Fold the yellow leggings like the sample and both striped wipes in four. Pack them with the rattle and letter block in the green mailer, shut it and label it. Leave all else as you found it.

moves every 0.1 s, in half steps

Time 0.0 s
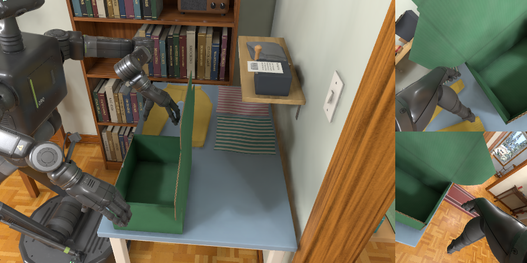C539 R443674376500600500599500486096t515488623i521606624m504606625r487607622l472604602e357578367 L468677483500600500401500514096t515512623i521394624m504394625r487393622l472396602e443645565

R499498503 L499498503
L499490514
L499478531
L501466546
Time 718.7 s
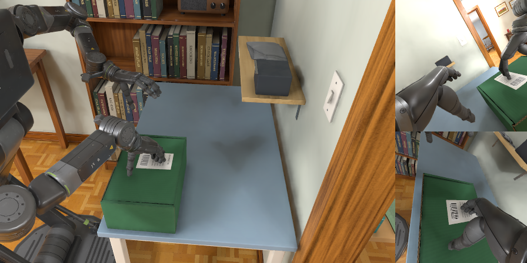C539 R458682430490599497563508577090t515495624i521599625m504599625r487600622l472599605e408635345 L453659487552580470422559522096t515512623i521395624m504394625r487393622l473399604e372616574

R498506497
hold
R499506498m500501501
hold
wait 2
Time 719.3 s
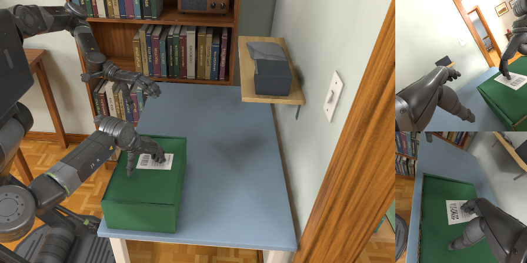C539 R458683430491600497563508577089t515495624i521599625m504598625r487600622l472599605e408635345 L453659487552580470422559522096t515512623i521395624m504394625r487393622l473399604e372616574

R498498497
R498490497
R499484498e508486498
R499480498
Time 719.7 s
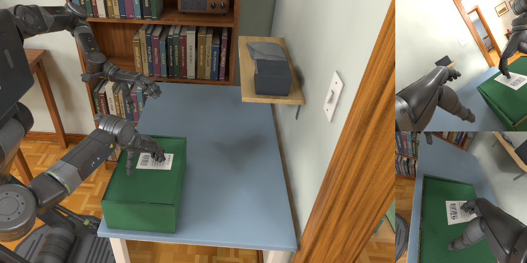C539 R458681430490599497563509577090t515495624i521599625m504600626r487600622l472599605e409634345 L453659487552580470422559522096t515512623i521395624m504394625r487393622l473399604e372616574

R487486498m500499500
R476492498
R468496500
R468498500
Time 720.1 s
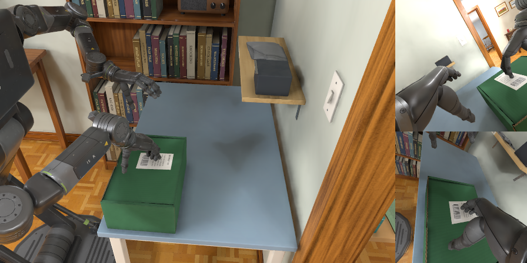C539 R454679430490599497563509577090t515495624i521599625m504599626r487600622l472599605e408634343 L453659487552580470422559522096t515512623i521395624m504394625r487393622l473399604e372616574

R469500502
R470500501
R479504500
R490506499
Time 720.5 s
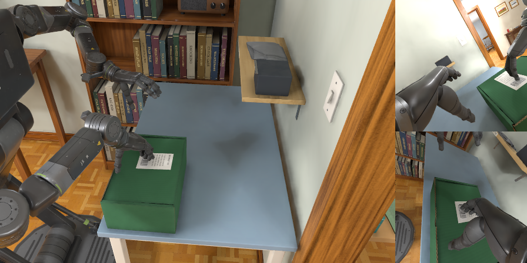C539 R449680430490599497563509577090t515495624i521599625m504599626r487600622l472599605e406635342 L453659487552580470422559522096t515512623i521395624m504394625r487393622l473399604e372615574

R499510498
R501510497
R499506498
hold
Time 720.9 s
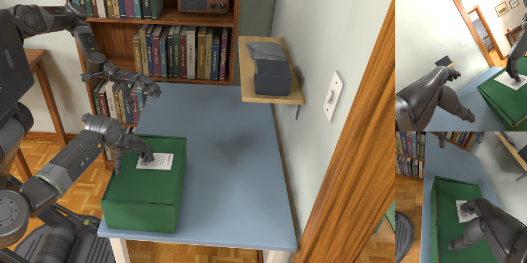C539 R449682430490599497563509577090t515495624i521599625m504599626r487600622l472599605e406635342 L453659487552580470422559522096t515512623i521395624m504394625r487393622l473399604e372616574

hold
R499500498
R499504498
R499506498
R499504498
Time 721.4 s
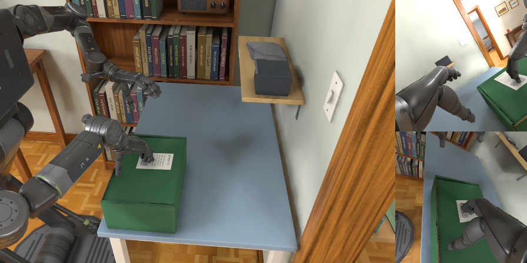C539 R449683430490599497563509577089t515495624i521599625m504599626r487600622l472599605e406636342 L453659487552580470422559522096t515512623i521395624m504394625r487393622l473399604e372616574

R499502498
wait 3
R498504497m500501499
hold
hold
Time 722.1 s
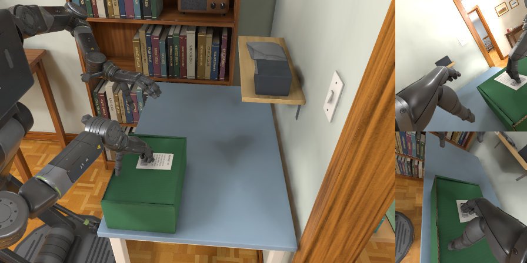C539 R449683430490599497563508577090t515495624i521599625m504599624r487600622l472599605e405636342 L453659487552580470422559522096t515512623i521395624m504394625r487393622l473399604e372616574

hold
Rm500501501
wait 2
R501504497
R501506497m501500501
hold
Rm500501501
hold
Rm500502501
hold
R498498497
R499484498m500503500
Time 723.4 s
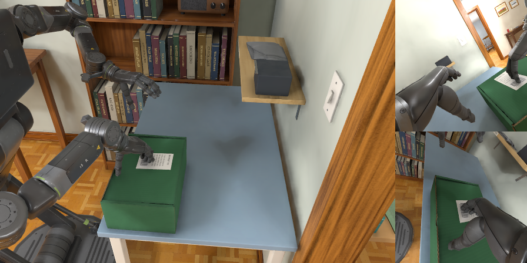C539 R449683430491600498563508577089t515495624i521599625m504599626r487600622l472599605e405636342 L453659487552580470422559522096t515512623i521395624m504394625r487393622l473399604e372616574

R499470498
R500460500m500500499
R496458493502502499500t500497500i500502500m500501500r500502500l500502499
R492458486502506496500m500501500
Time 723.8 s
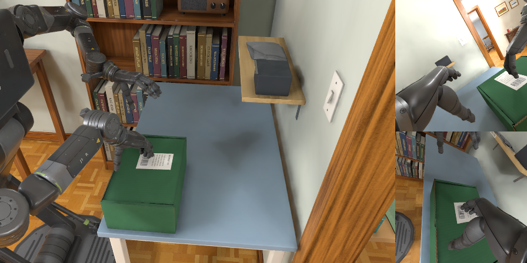C539 R449676430490599497564508577092t515494624i521600625m504601625r487600622l472599605e407634341 L453659487552580470422559522096t515512623i521395624m504394625r487393622l473399604e372616574

R488458479504510495500t500496499i500504500m500503500r500504500l500503498
R485458478506512494500
R484458477506512494500t500496499i500503499m500504500r500505500l500504498
R484458477506512494500
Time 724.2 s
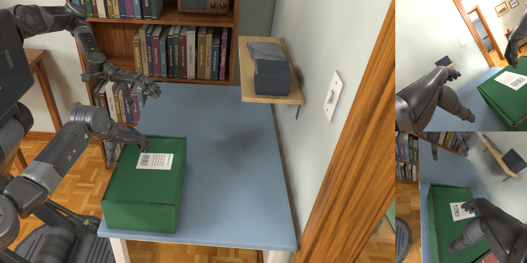C539 R447669427493600501569504573096t515490624i521604625m504603625r487604622l472600605e404632336 L453659487552580470422559522096t515512623i521395624m504394625r487393622l473399604e372616574

R489458469505512493500
R492464454505512493500i500501500
R495468443506512494500e462474450
R496468436506512494500
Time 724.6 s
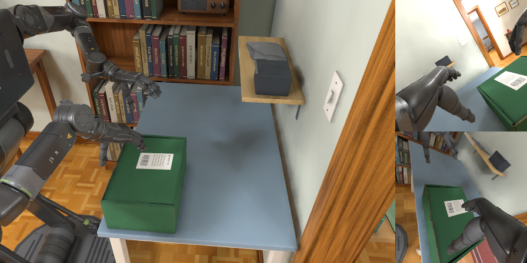C539 R445661419499600505575497566096t515487623i521606624m504606626r487607622l472604602e398628328 L453659487552580470422559522096t515512623i521395624m504394625r487393622l473399604e372615574

R496468436503512494500
R497470437503512494500
R497468437506514494500
R497468437506514494500
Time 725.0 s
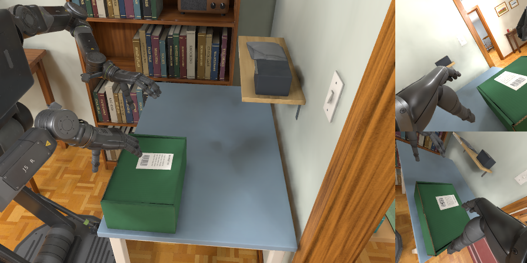C539 R445655407504600509580492559096t515487623i521606624m504606626r487607622l472604602e388623318 L453659487552580470422559522096t515512623i521395624m504394625r487393622l473399604e372615574

R497470437504514495500
R498470439503512494500
R496476452504510495500
R497486474
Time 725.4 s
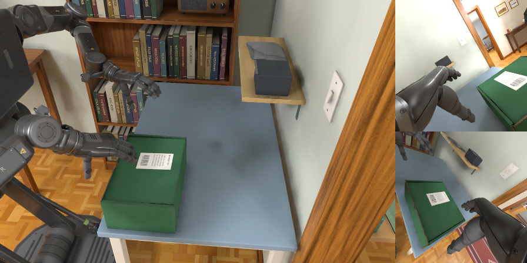C539 R444649395509599511585487551096t515487623i521606624m504606626r487607622l472604602e378617311 L453659487552580470422559522096t515512623i521395624m504394625r487393622l473399604e372615574

hold
hold
hold
hold
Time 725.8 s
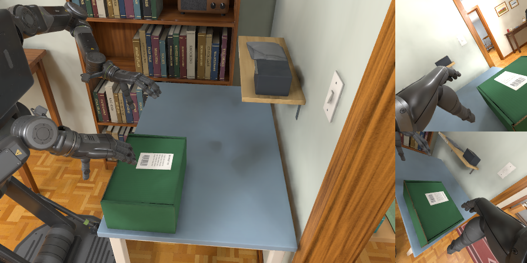C539 R444649394509599512585486551096t515487623i521606624m504606626r487607622l472604602e377616310 L453659487552580470422559522096t515512623i521395624m504394625r487393622l473399604e372616574

hold
R503500501
hold
hold
hold
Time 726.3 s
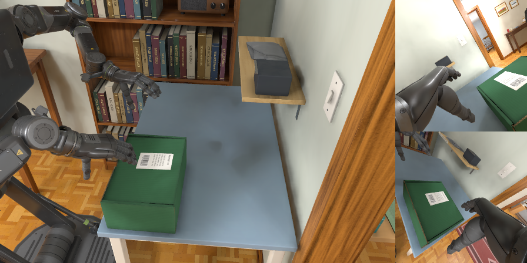C539 R444649394509599511585486551096t515487623i521606624m504606626r487607622l472604602e377616311 L453659487552580470422559522096t515512623i521395624m504394625r487393622l473399604e372616574

hold
hold
hold
hold
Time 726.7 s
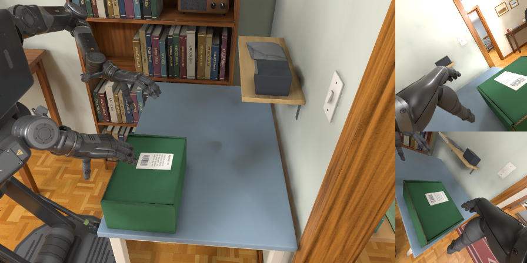C539 R444649394509599511585486551096t515487623i521606624m504606626r487607622l472604602e377616311 L453659487552580470422559522096t515512623i521395624m504394625r487393622l473399604e372616574

hold
hold
hold
hold
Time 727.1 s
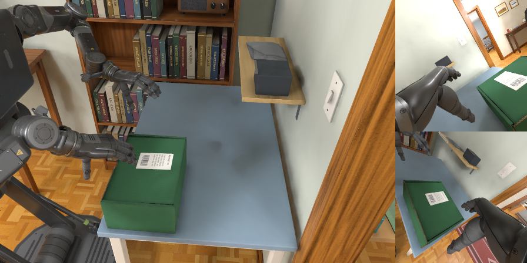C539 R444649394509599511585486551096t515487623i521606624m504606626r487607622l472604602e377616311 L453659487552580470422559522096t515512623i521395624m504394625r487393622l473399604e372616574

done
